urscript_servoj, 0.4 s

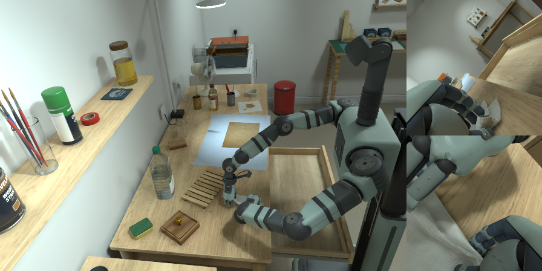R joints 93 -20 23 38 19 -47 -73, 564 31 803, -9 -43 -90, 18 88 -44, 18, tips 12 24 105, 17 55 105, 3 55 106, -11 55 102. L joints 64 37 94 74 45 -42 -150, 455 63 802, -9 -44 -89, 18 87 -45, 17, tips 13 -25 105, 18 -54 105, 3 -54 105, -11 -55 103. Torso joints 728. Base. Camera 385 1050 1858, 23 -81 -54, -97 -21 -10
servoj([1.6186, -0.3475, 0.4013, 0.6575, 0.3366, -0.8253, -1.2821]) # right
rq_move(199) # right
set_thumb([0.012, 0.024, 0.105]) # right
set_index([0.017, 0.055, 0.105]) # right
set_middle([0.003, 0.055, 0.106]) # right
set_ring([-0.011, 0.055, 0.102]) # right
servoj([1.1191, 0.6381, 1.6394, 1.2872, 0.7856, -0.7359, -2.6242]) # left
rq_move(201) # left
set_thumb([0.013, -0.025, 0.105]) # left
set_index([0.018, -0.054, 0.105]) # left
set_middle([0.003, -0.054, 0.105]) # left
set_ring([-0.011, -0.055, 0.103]) # left
set_torso([0.728])
set_base([0.000, 0.000, 0.0000])

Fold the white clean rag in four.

servoj([1.6600, -0.2967, 0.4618, 0.7520, 0.3121, -0.7567, -1.2883]) # right
rq_move(181) # right
set_thumb([0.012, 0.021, 0.105]) # right
set_index([0.017, 0.058, 0.105]) # right
set_middle([0.004, 0.057, 0.106]) # right
set_ring([-0.011, 0.058, 0.102]) # right
servoj([1.1472, 0.6525, 1.6344, 1.3251, 0.8063, -0.6946, -2.6022]) # left
rq_move(178) # left
set_thumb([0.012, -0.021, 0.105]) # left
set_index([0.018, -0.058, 0.105]) # left
set_middle([0.003, -0.058, 0.105]) # left
set_ring([-0.011, -0.058, 0.103]) # left
set_base([0.000, 0.000, -0.0001])
